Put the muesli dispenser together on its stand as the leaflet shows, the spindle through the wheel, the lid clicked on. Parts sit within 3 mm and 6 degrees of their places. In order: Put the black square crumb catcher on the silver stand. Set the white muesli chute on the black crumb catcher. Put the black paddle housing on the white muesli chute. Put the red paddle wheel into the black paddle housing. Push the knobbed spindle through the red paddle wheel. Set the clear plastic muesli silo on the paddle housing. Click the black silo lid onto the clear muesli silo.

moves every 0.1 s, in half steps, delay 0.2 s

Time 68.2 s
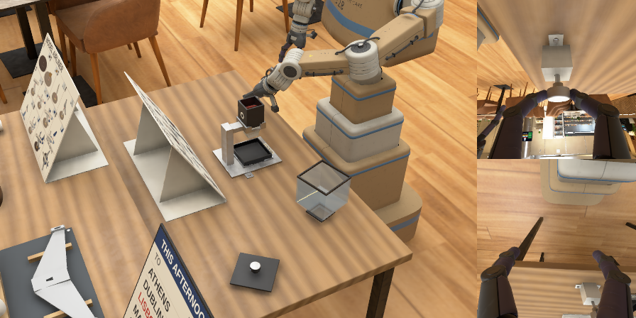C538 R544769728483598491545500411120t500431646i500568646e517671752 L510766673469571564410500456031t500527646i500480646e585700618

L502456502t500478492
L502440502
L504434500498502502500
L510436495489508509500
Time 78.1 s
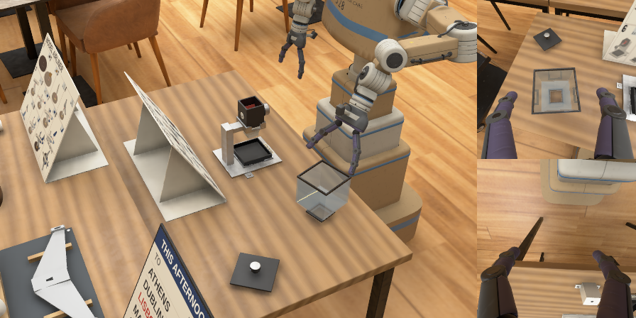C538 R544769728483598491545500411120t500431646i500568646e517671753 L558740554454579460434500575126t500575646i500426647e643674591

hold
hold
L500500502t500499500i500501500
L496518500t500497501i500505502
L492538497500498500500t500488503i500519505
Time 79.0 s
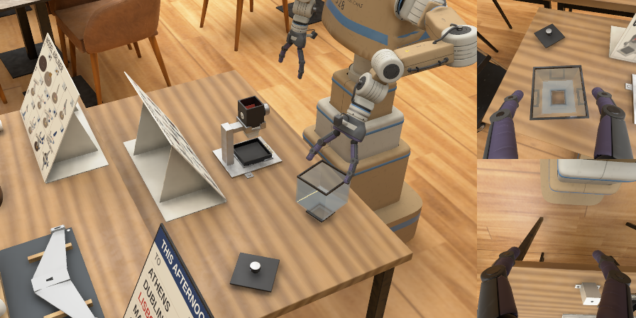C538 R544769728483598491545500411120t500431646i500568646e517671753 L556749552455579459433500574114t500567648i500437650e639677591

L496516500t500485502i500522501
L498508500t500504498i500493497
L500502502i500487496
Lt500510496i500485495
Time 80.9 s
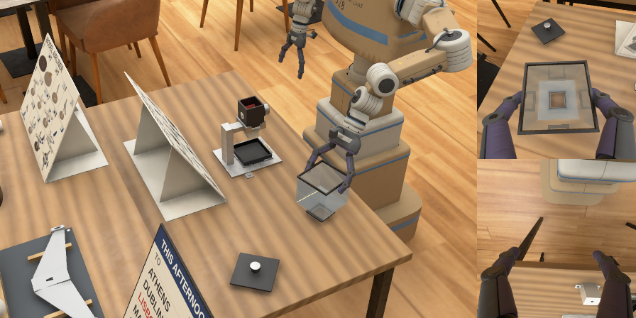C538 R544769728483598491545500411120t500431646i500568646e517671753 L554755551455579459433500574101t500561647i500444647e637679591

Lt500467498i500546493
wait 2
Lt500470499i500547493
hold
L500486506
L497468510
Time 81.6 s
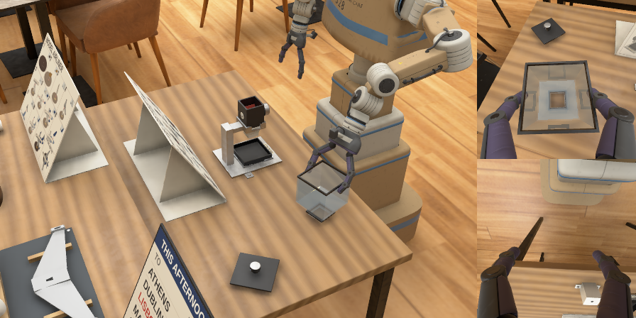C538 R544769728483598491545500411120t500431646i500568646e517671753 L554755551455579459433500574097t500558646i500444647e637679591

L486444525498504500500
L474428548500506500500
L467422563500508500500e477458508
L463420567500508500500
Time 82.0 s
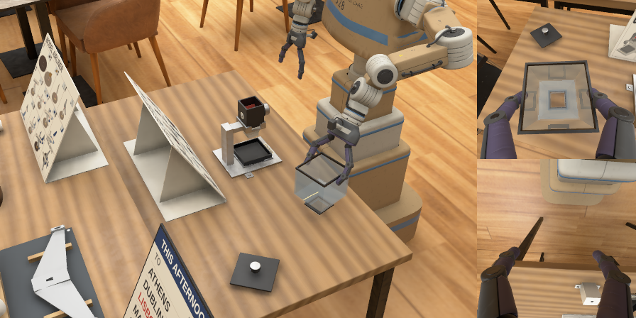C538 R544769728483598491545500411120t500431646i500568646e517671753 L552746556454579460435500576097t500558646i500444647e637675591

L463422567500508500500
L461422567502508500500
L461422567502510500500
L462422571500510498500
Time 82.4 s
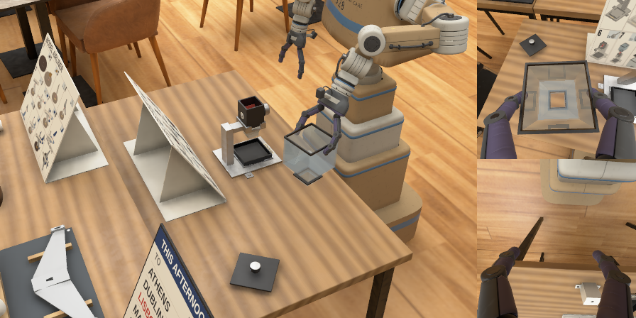C538 R544769728483598491545500411120t500431646i500568646e517671753 L544730570451579463439500579097t500558646i500444647e631666593

L462424571500508498500
L462428571500508500500
L460428574500510500500
L462430573500510500500
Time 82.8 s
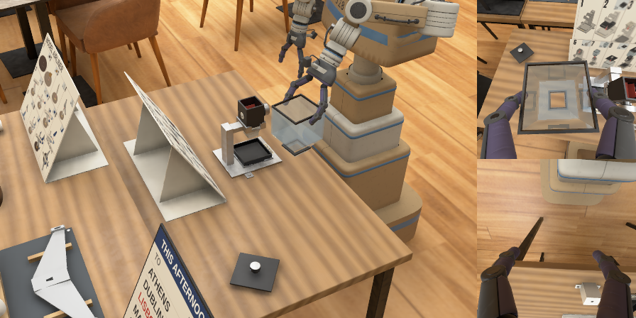C538 R544769728483598491545500411120t500431646i500568646e517671753 L535715585449579466445500583097t500558646i500445647e623657598

L460432576500508500500e455452544
L460436576500508500500e460444551
L458440578500508500500e458450556
L455448584500510502500e457454560
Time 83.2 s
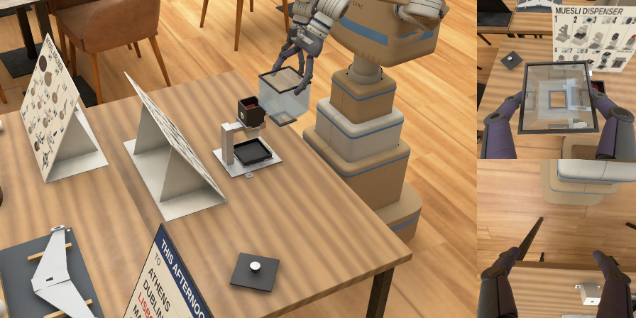C538 R544769728483598491545500411120t500431646i500568646e517671753 L526701600447579470450500587097t500558646i500444647e614646607

L458472578500510502500e460468553
L465500565498508502500e463488537
L480516544
L492510521500502500500
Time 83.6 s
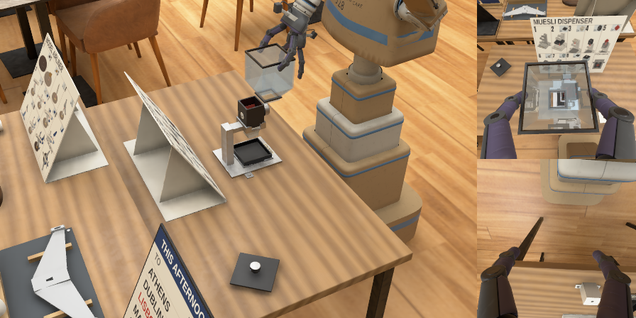C538 R544769728483598491545500411120t500431646i500568646e517671752 L517696616445579473456500590097t500558646i500444647e607639618

hold
hold
hold
hold
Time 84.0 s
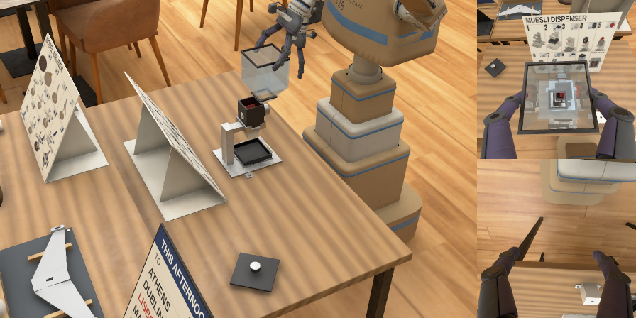C538 R544769728483598491545500411120t500431646i500568646e517671752 L516698618445579473456500590097t500558646i500444647e605640619

L478496506498500494500
L455498510497500488500
L447502512497500486500
L451506512495500488500
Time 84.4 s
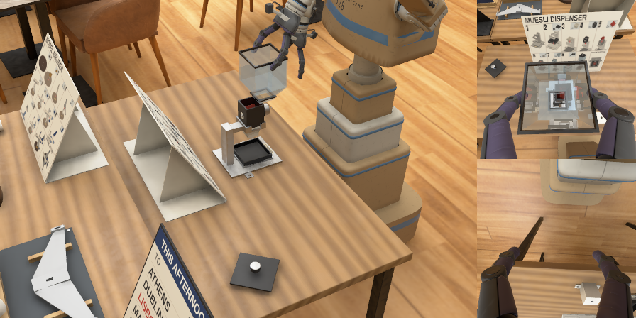C538 R544769728483598491545500411120t500431646i500568646e517671753 L511698619449581473457503590097t500558646i500445647e599640624

L467506509495500492500
L481506508496500496500
L494506504498500498500
L500508502
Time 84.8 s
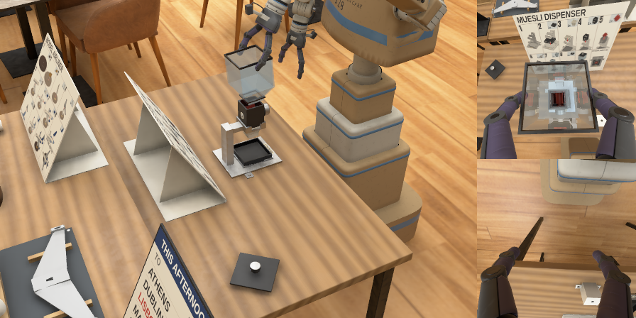C538 R544769728483598491545500411120t500431646i500568646e517671752 L503700620455584471457508590097t500558646i500445647e589642634

L502506500
L502504500
L500502504
L499500506
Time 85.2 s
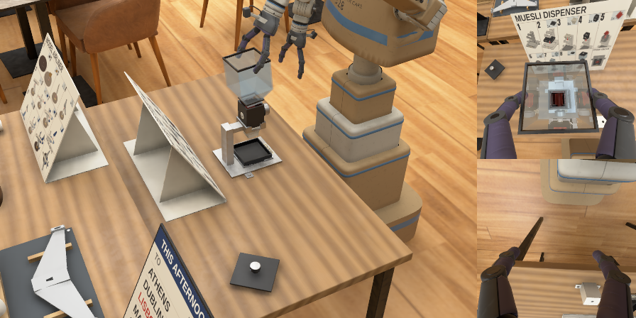C538 R544769728483598491545500411120t500431646i500568646e517671752 L503702620455584470457509590097t500558646i500445647e588643634

L496496504
L496496502
L506500500502500506500
L518502497505500514500
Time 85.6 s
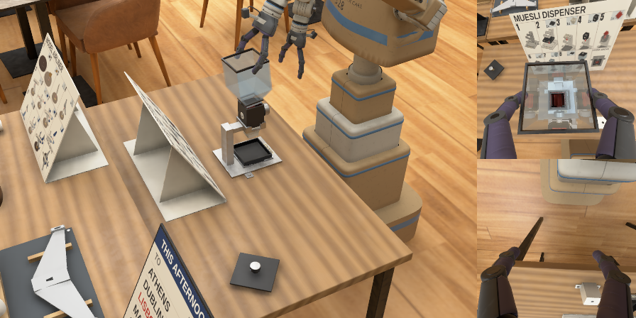C538 R544769728483598491545500411120t500431646i500568646e517671752 L501703621455584471457509590097t500558646i500444647e587644635

L526502494505500518500
L524502496505500516500
L518502499505500510500
L510502501
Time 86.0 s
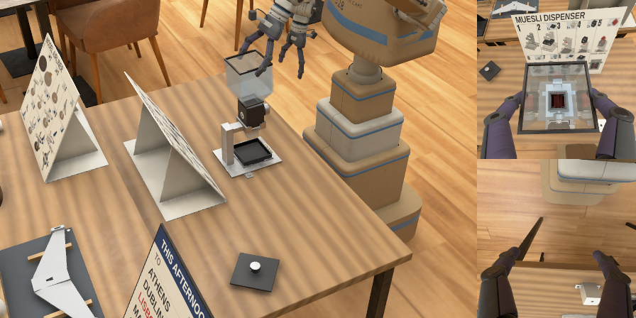C538 R544769728483598491545500411120t500431646i500568646e517671753 L505704619446580473456501590097t500558646i500444647e595644624

L504504502
L502504502
hold
hold
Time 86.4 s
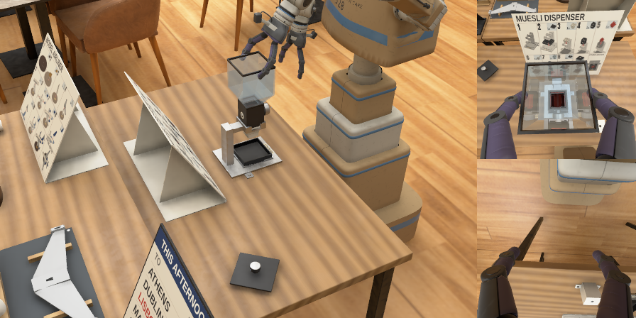C538 R544769728483598491545500411120t500431646i500568646e517671753 L506705619445579474456499590097t500558646i500444647e596645622

hold
Lt500477501i500536497
L502496502t500492501i500512501
L504494502t500501500i500499500
L504492504t500503500i500497500
L506482505t500505500i500496500
L509468507t500512500i500485500
L510454505t500511500
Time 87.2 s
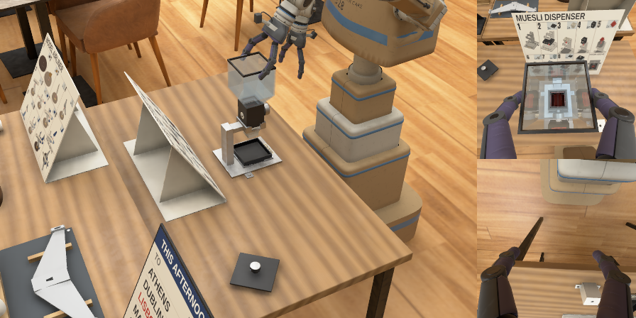C538 R544769728483598491545500411120t500431646i500568646e517671752 L506705619445580474456499590104t500561646i500441647e597644622

L508442503i500490500
L502430502i500498500
L496422500
L492428501t500499500
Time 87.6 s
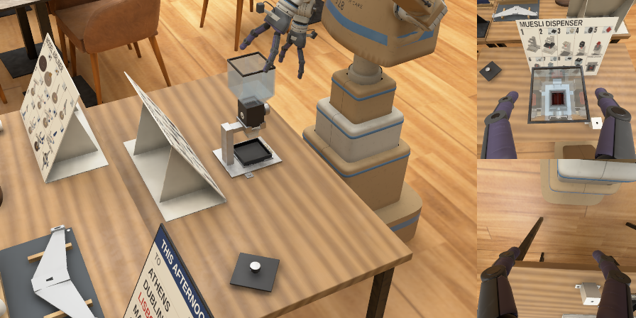C538 R544769728483598491545500411120t500431646i500568646e517671752 L508694620445579474457499590126t500573646i500427647e599639626

L494440500
L498464500498500500500
hold
L502496500
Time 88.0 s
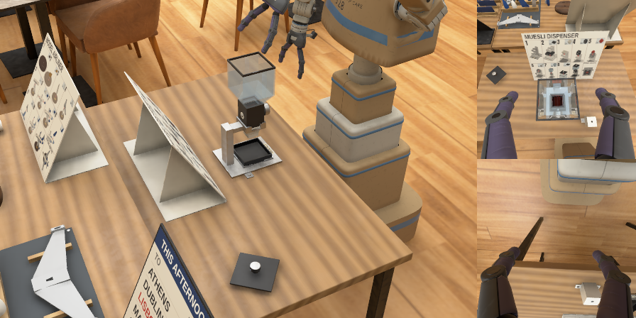C538 R544769728483598491545500411120t500431646i500568646e517671752 L506681619445580474457499590126t500572646i500428647e597635633

hold
hold
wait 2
L504500502
hold
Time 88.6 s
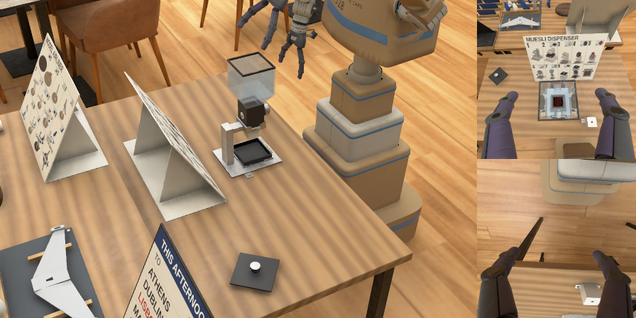C538 R544769728483598491545500411120t500431646i500568646e517671753 L506680619445579474457500590126t500572646i500428647e597635633

hold
hold
B502502498
B508509494
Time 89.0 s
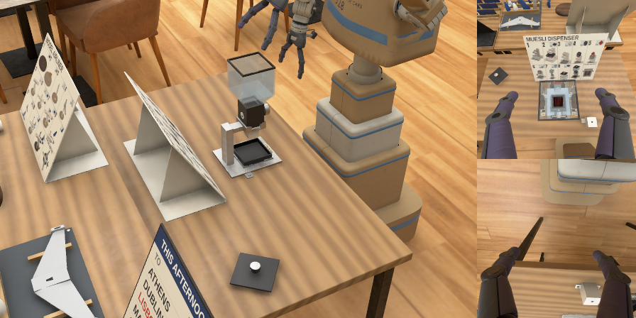C538 R544769728483598491545500411120t500431646i500568646e517671753 L506680619445579474457500590126t500572646i500428647e597635632

B516518487
B524527481
B531535476
B536541471
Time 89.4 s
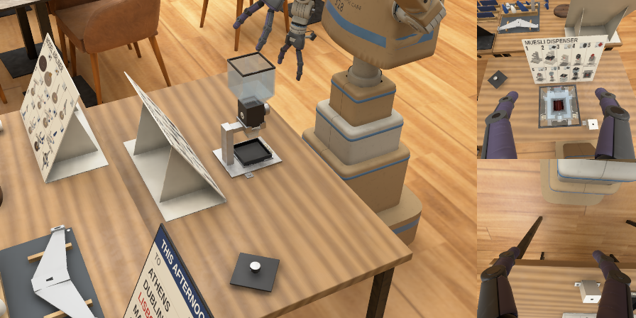C538 R541769722483598492542500409120t500431646i500568646e515671747 L500680615444579476460500592126t500572646i500428647e591635624

B541545468
B542545467
B540544468
B539543470
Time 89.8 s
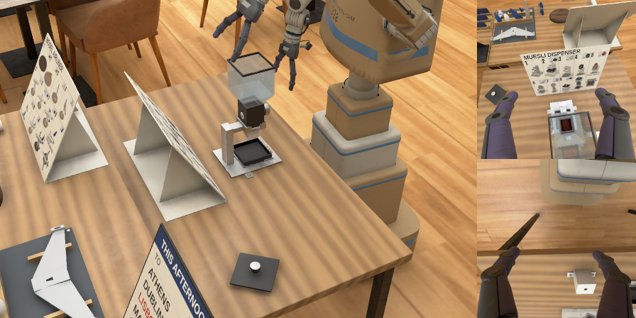C538 R534769704482598494534500406120t500431646i500568646e510671733 L482681601442580481468500595126t500572646i500428647e574635603

B534538473
B528531478
B520522484
B511512491
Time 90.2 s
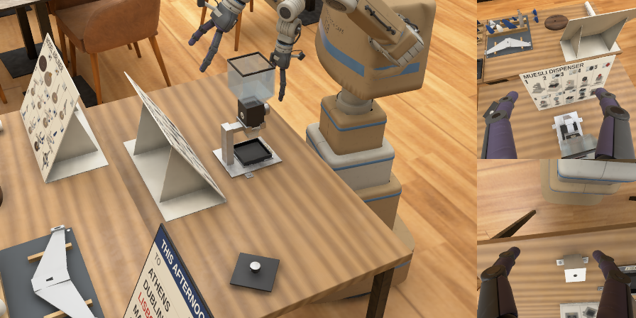C538 R525769690482598495526500403120t500431646i500568646e504671720 L466681591441580486476499597126t500572646i500428647e558635586

hold
hold
hold
hold
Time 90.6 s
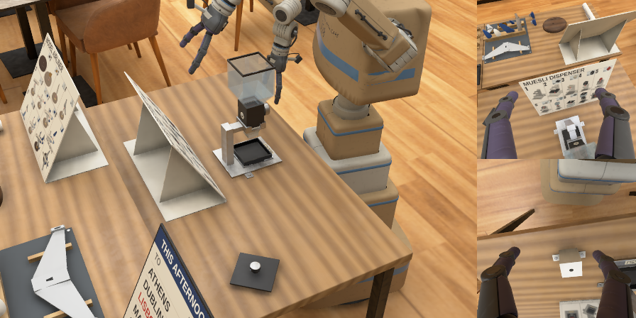C538 R524769688481598495524500403120t500431646i500568646e503671718 L463680590441579487478500597126t500572646i500428647e555635583

hold
hold
hold
L516506477502496498500t500496500i500504500
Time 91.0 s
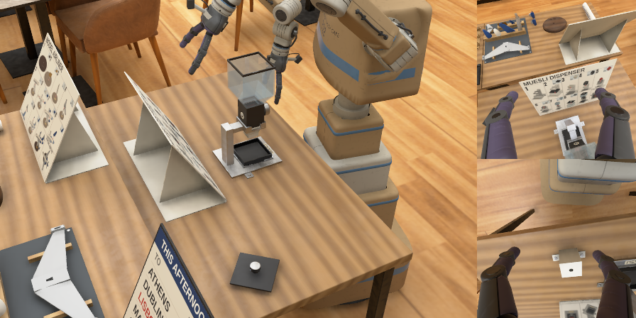C538 R524769687482598495524500403120t500431646i500568646e503671718 L463680590441580487478500597126t500572646i500428647e555635583

L530518447504492496500t500488500i500512500
L538534431504490496500
L542548422503488494500t500491500i500511500
L542558422505488494500t500501501i500503501
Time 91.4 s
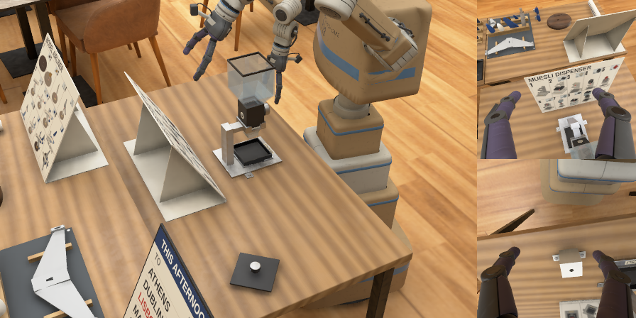C538 R524769688482598495524500403120t500431646i500568646e503671718 L468685580443581485473499596108t500562646i500438647e558636574

L542564424505488494500t500492502i500517502
L540564426503488494500t500501499i500502499
L538564429503488492500t500499499
L538564431503486492500t500501499i500499499
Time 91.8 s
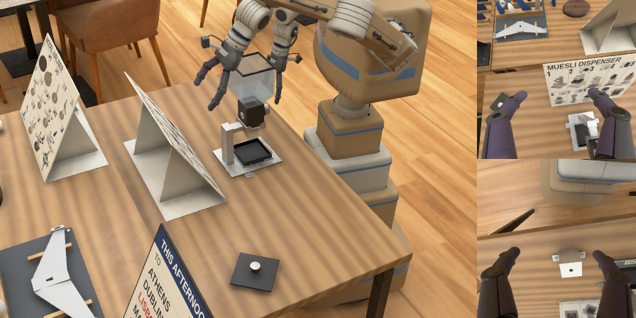C538 R524769688482598495524500403120t500431646i500568646e503671718 L476699563448584483464497593091t500557648i500449648e564643559

L538566431503486494500t500499499i500496499
L538566431501488494500
L538568431501488494500
L537564433503486494500
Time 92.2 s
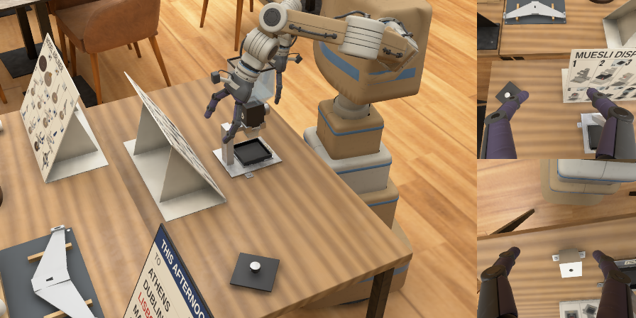C538 R524769688482598495524500403120t500431646i500568646e503671718 L484714547455587481455496589097t500558646i500445647e568651549

L538566431503486494500
L538568431502486496500
L538568431502486496500
L538568431501486494500
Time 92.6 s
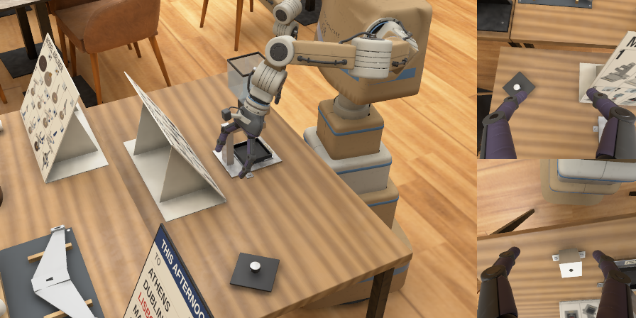C538 R524769688482598495524500403120t500431646i500568646e503671718 L492729532460589479446496584098t500558646i500443646e573660542

L536568431500486496500e508552479
L537566433500486496500e508554481
L538570431502486496500
L538568431502486496500
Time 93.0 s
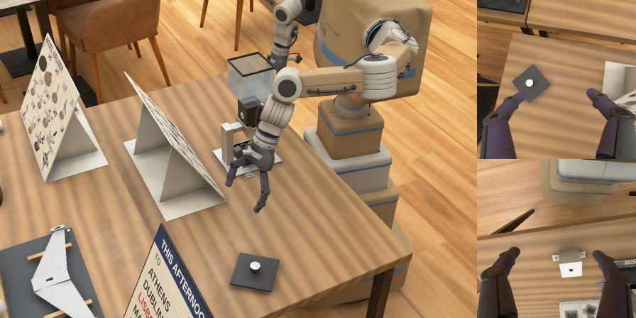C538 R524769688482598495524500403120t500431646i500568646e503671718 L500745516467591476438498578098t500558646i500443646e576670537

L537564433500488496500
L533560439498488496500
L528548452498490498500
L516524473
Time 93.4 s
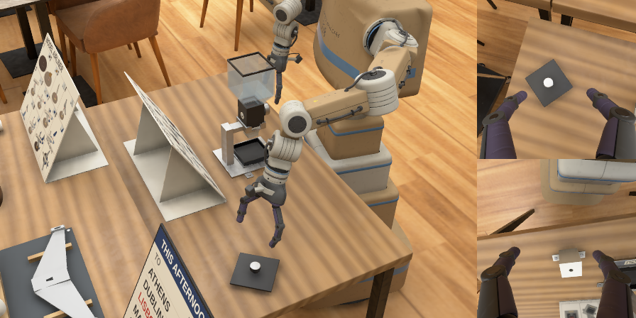C538 R524769688482598495524500403120t500431646i500568646e503671718 L507760501473593474431499572098t500558646i500443646e576678536

L507504491500498500500
hold
hold
hold
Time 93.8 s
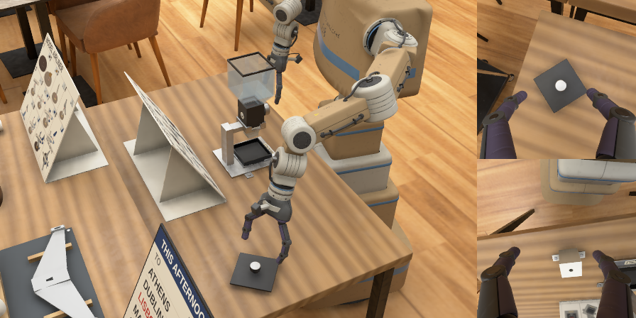C538 R524769688482598495524500403120t500431646i500568646e503671718 L509764497474593474429500570098t500558646i500443646e576680536

hold
L500494504
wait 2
L500496504
hold
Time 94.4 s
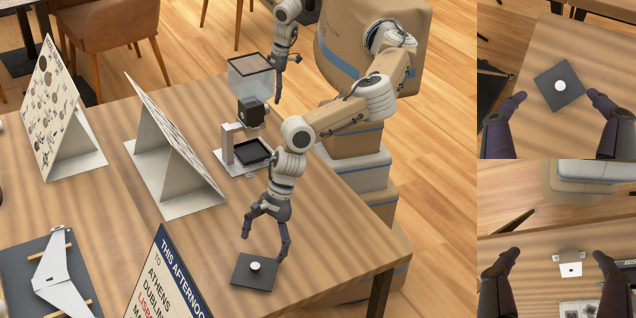C538 R524769688482598495524500403120t500431646i500568646e503671718 L509763498474593473429500570098t500558646i500443646e576679536

hold
L498520502t500487500i500513500
L492544501
L490552501i500513500
L492550499t500495500i500512500
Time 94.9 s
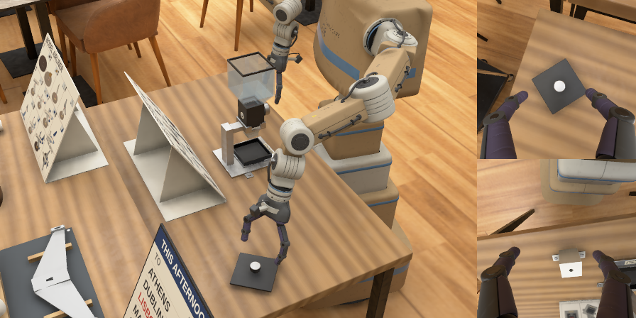C538 R524769688482598495524500403120t500431646i500568646e503671718 L508769497474593474429500570081t500549646i500451646e573682537

L494542499i500512500
L496532500498502500500t500497500i500512500
L498518500t500494500i500512500
L500510502t500489500i500512500
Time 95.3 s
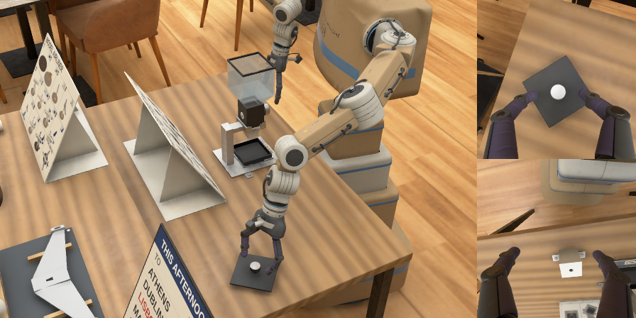C538 R524769688482598495524500403120t500431646i500568646e503671718 L506778497474593474429500570063t500544646i500465646e568688539

L502502502t500488500i500512500
Lt500488500i500512500
Lt500488500i500505500
Lt500488500i500505500
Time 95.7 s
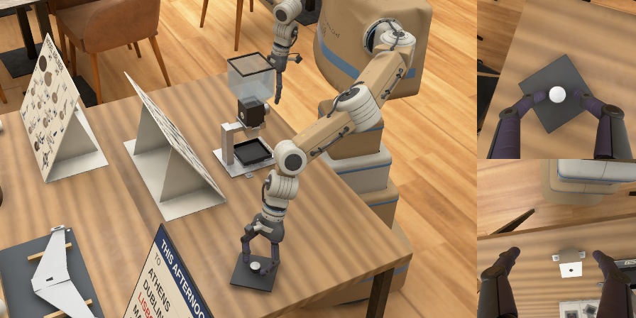C538 R524769688482598495524500403120t500431646i500568646e503671718 L506781496474593473429500571036t500531646i500478647e568690540

Li500501500
Lt500494498i500513496
Lt500485493i500530486
Lt500474486i500543473
